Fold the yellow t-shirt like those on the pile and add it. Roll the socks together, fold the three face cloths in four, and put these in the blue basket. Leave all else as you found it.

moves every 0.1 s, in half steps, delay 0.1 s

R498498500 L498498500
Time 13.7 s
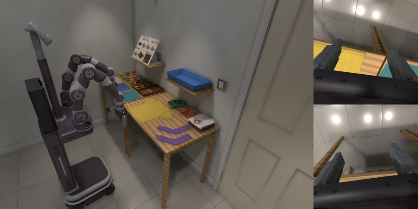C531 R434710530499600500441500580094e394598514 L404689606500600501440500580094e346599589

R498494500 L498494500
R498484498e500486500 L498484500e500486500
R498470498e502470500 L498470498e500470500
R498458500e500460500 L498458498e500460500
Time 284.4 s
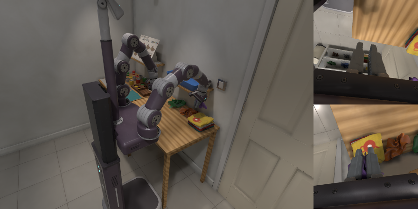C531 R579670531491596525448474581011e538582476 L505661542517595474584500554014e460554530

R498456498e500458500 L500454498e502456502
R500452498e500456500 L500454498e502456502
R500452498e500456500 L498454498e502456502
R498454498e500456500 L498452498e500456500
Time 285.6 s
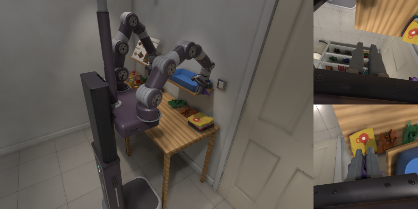C531 R579641531491596525448474581011e538553476 L505632542517595474584500554014e460525530

R498458498e500460500 L498456498e502458502
R500456498e500458500 L498456498e502458502
R498454498e500458500 L498456498e502458502
R498456498e500458502 L500456498e504458502
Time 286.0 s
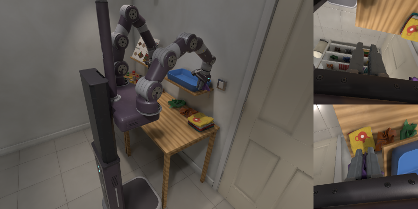C531 R579632531491596525448474581011e538544476 L505623542517595474584500554014e461516530

R498462498e502462502 L498464498e507460505
R500472498e504468504 L498472498e509466507
R500480498e502478502 L500480498e506478503
R498488498 L500488498e502490502
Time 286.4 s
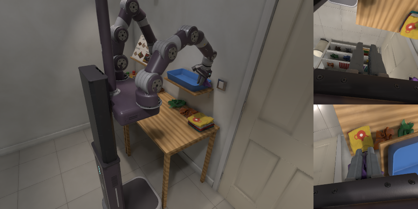C531 R579625531491596525448474581011e539536477 L505616542517595474584500554014e462507531

hold
hold
hold
hold
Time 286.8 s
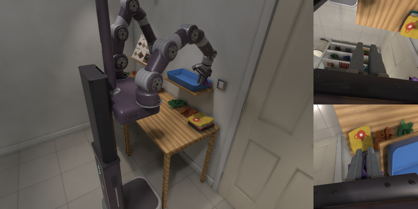C531 R579624531491596525448474581011e539534477 L505615542517595474584500554014e462506531

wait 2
B500502500
B500504500
B500505500
B500506500
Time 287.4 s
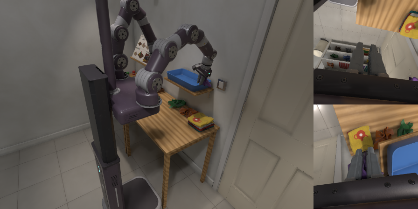C531 R579624532491596525448474581011e538534478 L505615542517595474584500554014e462506532

B501508500
B501509500
B500509499
B500510499
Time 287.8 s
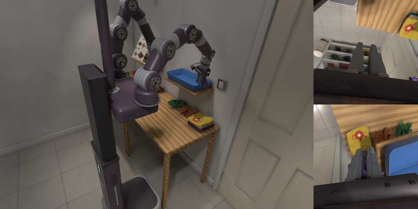C531 R577624535491596525448474581011e537534480 L504615545517595474584500554014e460506535

B501510500
B501510500
B500510500
B500510500
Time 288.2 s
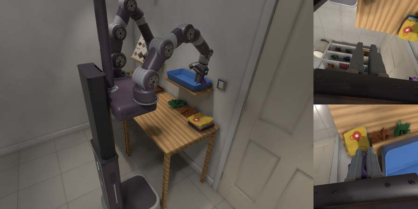C531 R575624538491596525448474581011e535534484 L501615549517595474584500554014e458506538

B501509500
B501508499
R500498498 B500507499
B500506500
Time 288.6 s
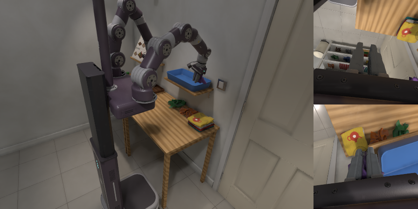C531 R573624542492596525448474581011e533534487 L499615552517595474584500554014e456506542

B500504500
B500503500
hold
hold
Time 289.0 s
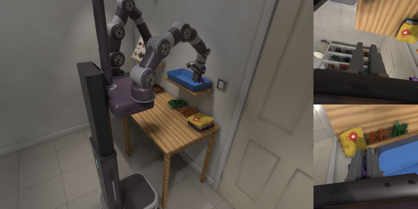C531 R572624543492596525448474581011e531534489 L498615554517595474584500554014e455506543

B500501500
B500503500
B500505500
L496498500 B501507500
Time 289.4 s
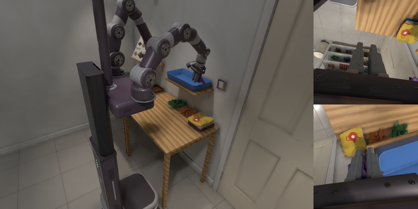C531 R572624544491596525448474581011e531534490 L498615554517595474584500554014e455506544

B501508500
B500509500
B500509500
B501510499
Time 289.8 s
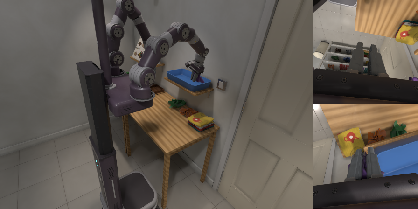C531 R570624547491596525448474581011e529534493 L497615558517595474584500554014e453506547

B501510499
B500510500
B500510500
B501510500
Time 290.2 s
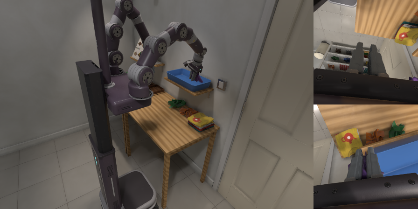C531 R568624550491596525448474581011e527534496 L495615561517595474584500554014e451506551

B501508500
B500507500
B500507500
B500505499
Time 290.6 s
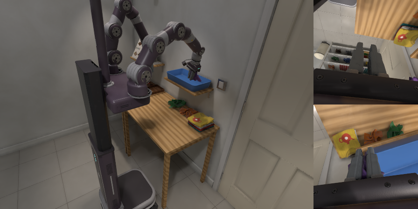C531 R566624554492596525448474582011e526534499 L493615565517595474584500554014e449506554

B500503499
B500502500
hold
B500501500
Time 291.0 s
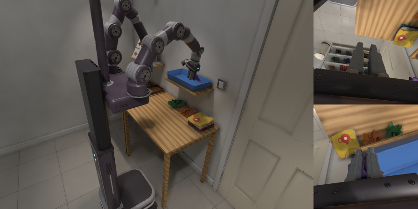C531 R565624555492596525448474582011e525534501 L492615566517595474584500554014e448506555

B500503500
B501505500
B501506500
B500507500
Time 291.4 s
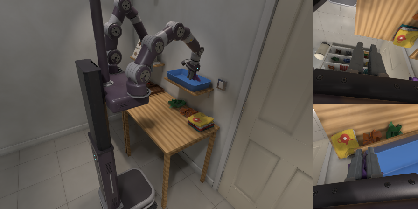C531 R565624556491596525448474582011e524534502 L491615566517595474584500554014e448506556

B500508500
B500509500
B501510499
B501510499
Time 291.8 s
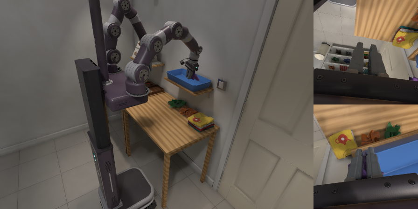C531 R563624559492596525448474582011e522534505 L490615570517595474584500554014e446506559

B500510500
B500510500
B501510500
B501509500
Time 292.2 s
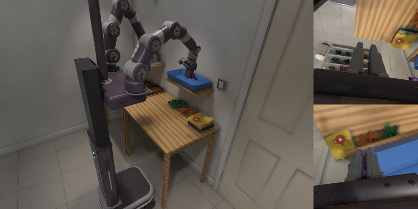C531 R561624563492596525448474582011e520534509 L488615574517595474584500554014e444506563

B500508500
B500507500
B500505500
B500504500
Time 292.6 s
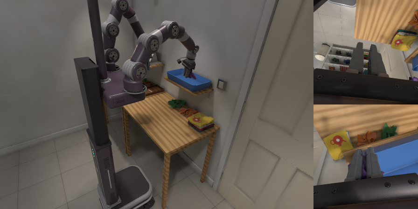C531 R559624566492596525448474582011e518534512 L486615577517595474584500554014e442506566

hold
hold
B500501500
B500503499
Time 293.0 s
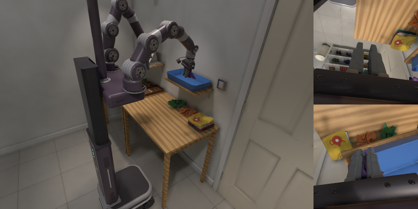C531 R559624567492596525448474582011e518534513 L485615578517595474584500554014e441506567

B501504499
B501505500
B500507500
B500508500
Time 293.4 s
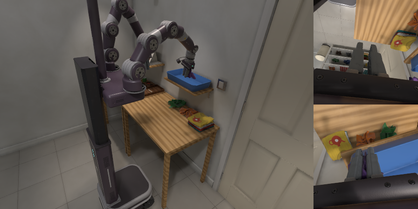C531 R558624568492596525448474582011e517534514 L485615579517595474584500554014e441506569

B501509500
B501509500
B500510500
B500510500
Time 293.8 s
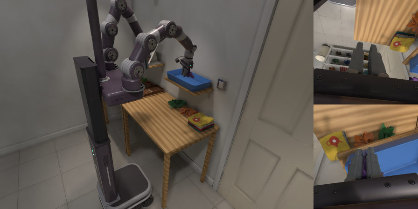C531 R556624571492596525448474582011e515534517 L483615582517595474584500554014e439506572

B501510499
B501510499
B500510500
B500508500
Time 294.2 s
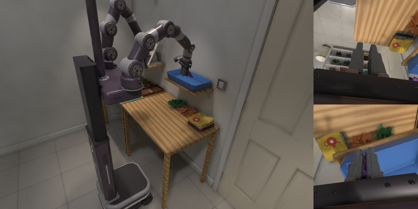C531 R554624575492596525449474582011e513534521 L481615586517595474584500554014e437506576

B500507500
B500506500
B500505500
B501503500
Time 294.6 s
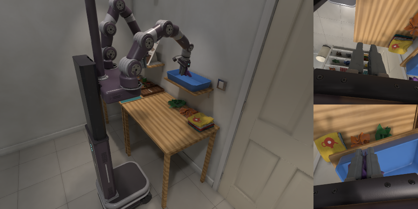C531 R552624578492596525449474582011e511534524 L479615589517595474584500554014e435506579

hold
B500501500
B500503500
B500506500
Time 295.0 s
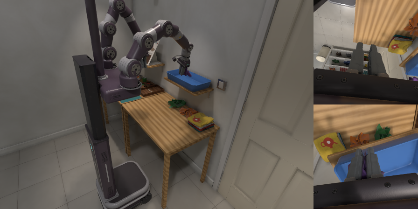C531 R552624579492596525449474582011e511534525 L479615590517595474584500554014e435506580

B500508499
B500509499
B501508500
B501506500
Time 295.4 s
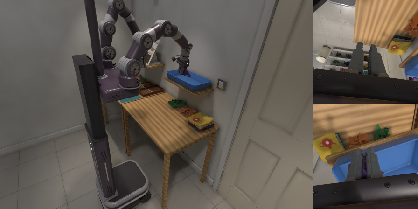C531 R551624581492596525449474582011e509534527 L477615592517595474585500553014e433506582

B500504500
hold
B501501500
B502501500
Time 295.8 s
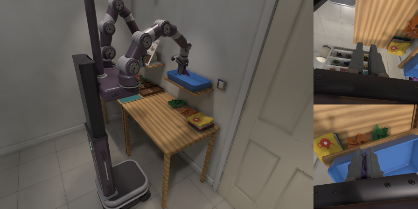C531 R550624583492596525449474582011e509534529 L476615594517595474585500553014e432506584

B504501500
B505501500
B506501500
B507501500
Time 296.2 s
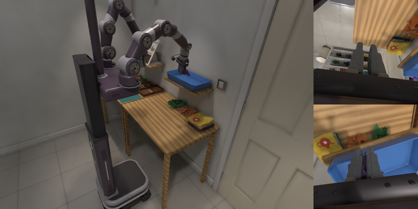C531 R551624584492596525449474582011e510534530 L477615595517595474585500553014e434506585

B508502500
B509502500
B510502500
B510502500
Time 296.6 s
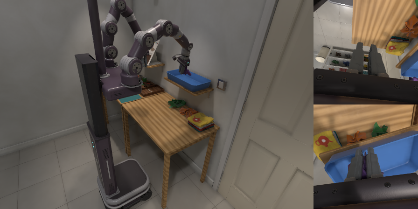C531 R553624586492596525449474582011e512534532 L480615597517595474585500553014e436506587

B510502500
B510502500
B510502500
B509502501
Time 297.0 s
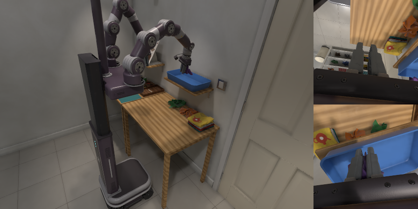C531 R557624590492596525449474582011e515534536 L483615601516595474585500553014e439506591

B509502501
B508502500
B507502500
B506501500
